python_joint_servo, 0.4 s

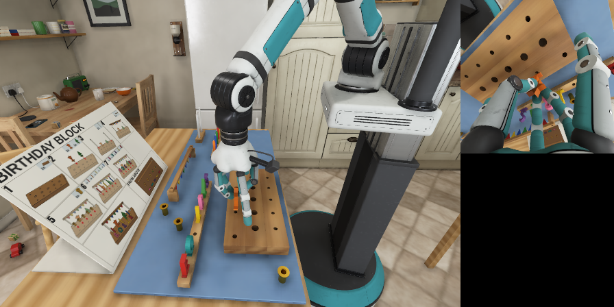R joints -56 43 89 0 48 43, 394 497 110, 0 0 -100, 97 23 0, 7, tips 0 -13 146, 92 -30 144, 7 9 146, -7 9 146, -91 -30 144. Torso joints 766. Base. Camera 284 905 473, 24 -83 -51, -96 -27 -2
arm.servo_j([-0.977, 0.751, 1.551, 0.005, 0.839, 0.746])
arm.gripper.move(0.007)
arm.move_thumb(0.000, -0.013, 0.146)
arm.move_index(0.092, -0.030, 0.144)
arm.move_middle(0.007, 0.009, 0.146)
arm.move_ring(-0.007, 0.009, 0.146)
arm.move_little(-0.091, -0.030, 0.144)
torso.move(0.766)
base.move(0.000, 0.000, 0.000)

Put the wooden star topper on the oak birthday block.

arm.servo_j([-0.977, 0.762, 1.545, 0.005, 0.836, 0.729])
arm.gripper.move(0.000)
arm.move_thumb(0.000, -0.007, 0.143)
arm.move_middle(0.004, 0.004, 0.143)
arm.move_ring(-0.003, 0.003, 0.143)
